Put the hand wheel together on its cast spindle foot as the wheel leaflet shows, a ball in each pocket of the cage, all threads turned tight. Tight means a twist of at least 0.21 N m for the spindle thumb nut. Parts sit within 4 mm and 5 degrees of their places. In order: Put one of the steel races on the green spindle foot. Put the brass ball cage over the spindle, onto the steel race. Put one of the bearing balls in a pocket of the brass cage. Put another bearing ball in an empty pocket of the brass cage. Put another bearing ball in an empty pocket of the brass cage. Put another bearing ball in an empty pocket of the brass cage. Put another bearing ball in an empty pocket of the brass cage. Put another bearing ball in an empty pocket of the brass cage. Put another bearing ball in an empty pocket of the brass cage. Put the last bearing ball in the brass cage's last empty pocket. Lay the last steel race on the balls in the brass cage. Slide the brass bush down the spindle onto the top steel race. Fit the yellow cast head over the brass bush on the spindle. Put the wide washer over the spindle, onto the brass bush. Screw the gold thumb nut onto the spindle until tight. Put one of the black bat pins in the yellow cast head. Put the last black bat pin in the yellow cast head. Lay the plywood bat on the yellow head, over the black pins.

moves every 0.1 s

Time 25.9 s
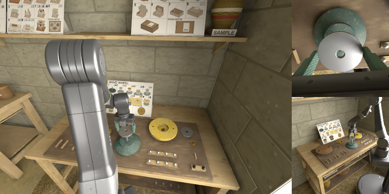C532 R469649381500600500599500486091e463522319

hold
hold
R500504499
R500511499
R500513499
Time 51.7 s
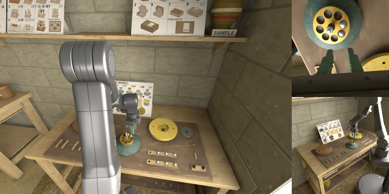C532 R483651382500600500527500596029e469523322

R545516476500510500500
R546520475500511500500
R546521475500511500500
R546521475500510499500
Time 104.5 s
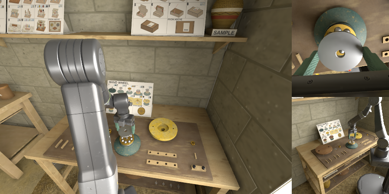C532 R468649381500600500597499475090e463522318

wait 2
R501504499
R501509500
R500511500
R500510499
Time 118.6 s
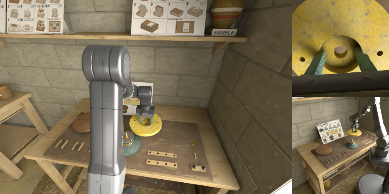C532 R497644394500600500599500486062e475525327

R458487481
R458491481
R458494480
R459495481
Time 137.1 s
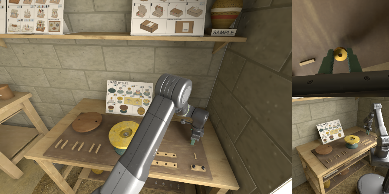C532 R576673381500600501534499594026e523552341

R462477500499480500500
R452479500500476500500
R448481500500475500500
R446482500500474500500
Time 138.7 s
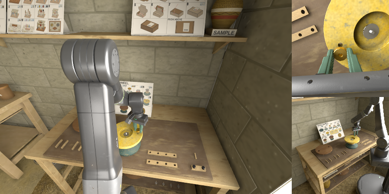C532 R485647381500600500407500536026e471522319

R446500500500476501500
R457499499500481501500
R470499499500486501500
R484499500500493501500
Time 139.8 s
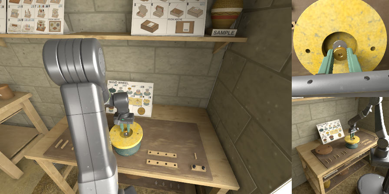C532 R468647381500600500400500510026e463521317

hold
hold
hold
R499504499
R499508500
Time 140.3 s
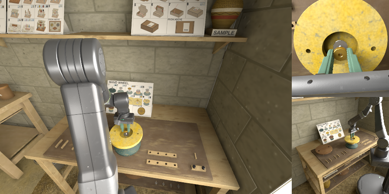C532 R468648381500600500400500510026e463521318

R500508500
R500506500
R500505499
R500504499
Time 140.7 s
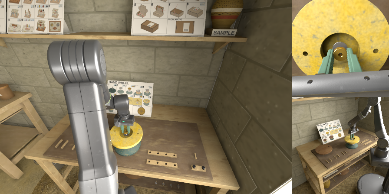C532 R468651381500600500400500510026e463523320

R500503499
R500503499
hold
hold
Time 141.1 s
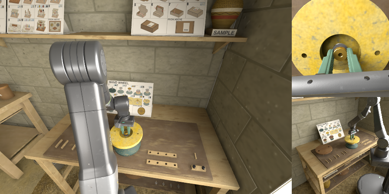C532 R469653381500600500400500510026e463523322

hold
R500499500500523500500
R500500500500546500500
R500500500500553500500
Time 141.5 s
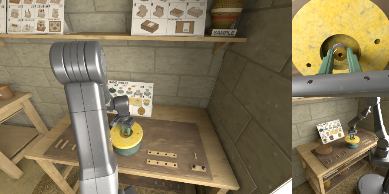C532 R469653381500600500414500551026e463523322

R500500500500554500500
R500500500500555500500
R500500500500555500500
R500500500500554500500
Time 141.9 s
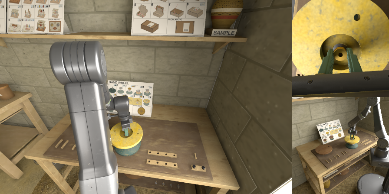C532 R469653381500600500479500598026e463523322

R500500500500554500500
R500500500500554500500
R500500500500555500500
R500500500500555500500
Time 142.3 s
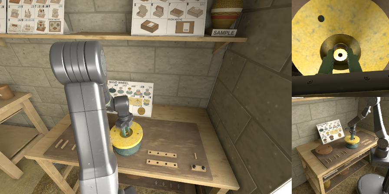C532 R469653381500600500557500582026e463523322

R500500499500554500500
R500500499500554500500
R500500499500555500500
R500500499500555500500
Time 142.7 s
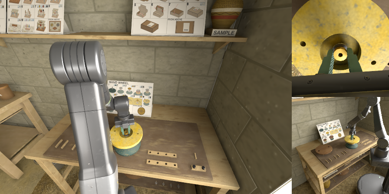C532 R469653381500600500599500514026e462523322

R500500499500554500500
R500500499500554501500
R500500499500554501500
R500500499500555500500
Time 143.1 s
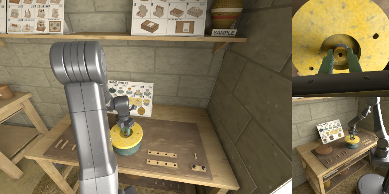C532 R469653381500600500578500437026e463523322

R500500500500555500500
R499500500500554500500
R499500500500554500500
R499500500500555500500
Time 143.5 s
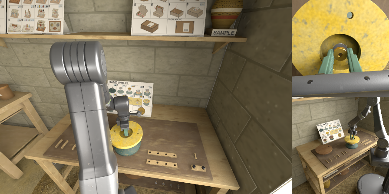C532 R468653381500600500507500400026e462523322

R500500500500555500500
R500500500500554500500
R499500500500554500500
R499500500500554500500
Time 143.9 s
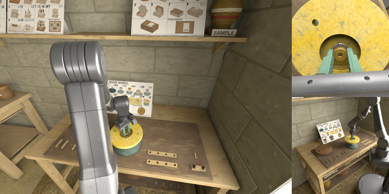C532 R468653381500600500431500427026e462523322

R499500500500551500510
R499500500500532500500
hold
hold
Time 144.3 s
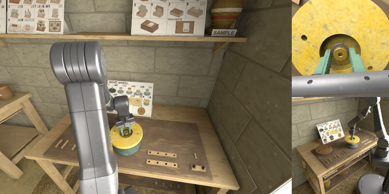C532 R468653381500600500409500458036e462523322

R500500499500500500500
hold
R500499499501496500500
R500499499501477500500
R500499499500457500500
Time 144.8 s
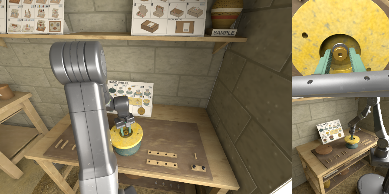C532 R468653381500600500416500446036e462523322

R500500499500447500500
R500500499500446500500
R500499499500446500500
R500499500500445500500
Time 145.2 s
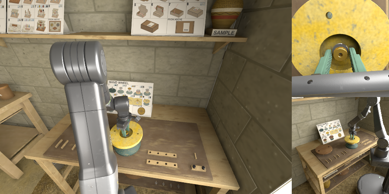C532 R469653381500600500481500402036e463523322

R500499499500445500500
R500500499500446500500
R500500499500446500500
R500500499500446500500
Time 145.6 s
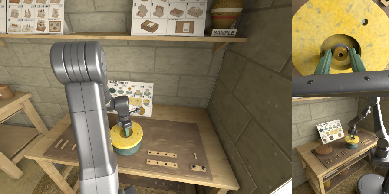C532 R469653381500600500559500419036e463523322

R499499499500445500500
R499499499500445500500
R500499499501446500500
R500500499501446500500
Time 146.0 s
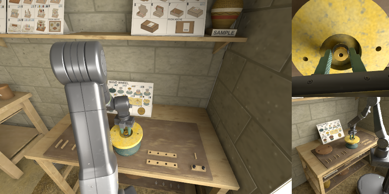C532 R468653381500600500599500488036e463523322

R500500499500446500500
R500499499500446499500
R500499499500445500500
R500499499500445500500
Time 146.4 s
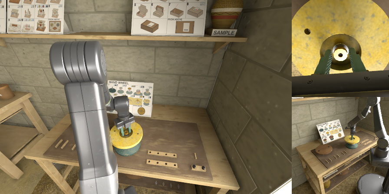C532 R468653381500600500576500565036e463523322

R500500500501446500500
R500500499501446500500
R500499499500446500500
R500499499500446499500
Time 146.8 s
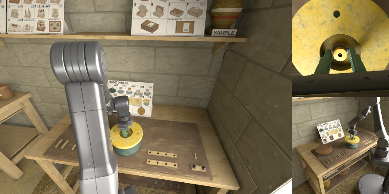C532 R468653381499600500504500600036e463523322

R500500499500445500500
R500500499500445500500
R500499499501446500500
R499499499501446500500
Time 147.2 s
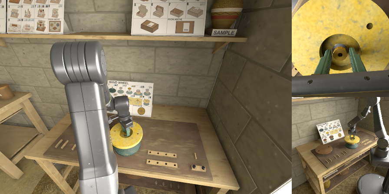C532 R468653381500600500430500571036e462523322

R500499499500446500500
R500500499500449500500
R500500499500468500500
hold
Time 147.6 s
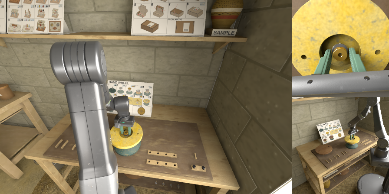C532 R468653381500600500401500511036e462523322

hold
hold
R500499499501500500485
hold
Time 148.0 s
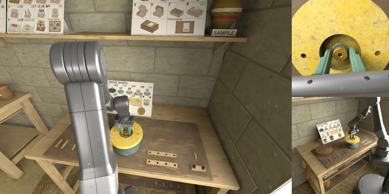C532 R468653381500600500400500509036e462523322

R500499499500500500500
hold
hold
hold
R500500500500512500493
